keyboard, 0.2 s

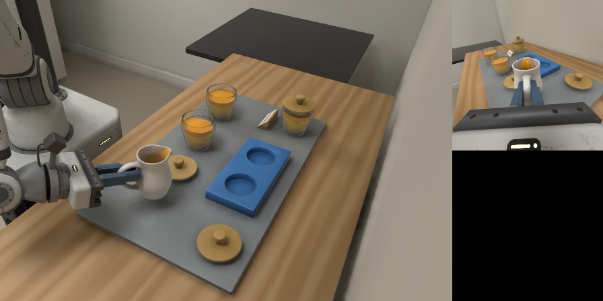R -156 485 526, 82 26 51, 53 1 -85, 12. Camera 1394, 4 62 78, 100 -6 0

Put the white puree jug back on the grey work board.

> a2 f16 s6 l1 x12
